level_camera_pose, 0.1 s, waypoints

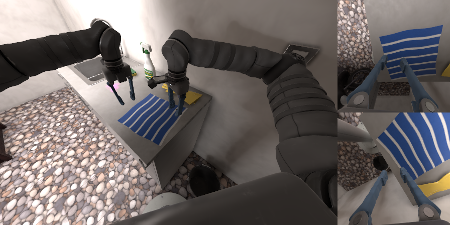R 29 371 361, 0 100 0, -50 1 87, 40. L -204 361 419, 0 100 -1, 78 0 62, 40. Camera 516, 0 74 67, 100 0 0
R507593340500600500450501587040 L449590355500600499578500562040

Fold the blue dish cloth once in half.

R505614346500600500539500592040 L449613377500600500556500583040
